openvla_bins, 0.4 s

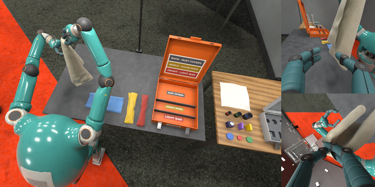R -446 -322 848, -75 2 66, 32 88 34, 0, tips 0 -1 144, 12 -4 144, -12 5 147. L -548 -310 1096, 82 56 3, -47 72 -51, 37, tips 0 28 145, 12 -27 147, -12 -27 147. Base. Camera 1124, 5 -46 -89

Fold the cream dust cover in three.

128 128 128 128 128 128 0 128 128 128 128 128 128 128 128 128 128 128 128 128 128 128 76 128 128 128 128 128 128 128 128 128 128 128 128
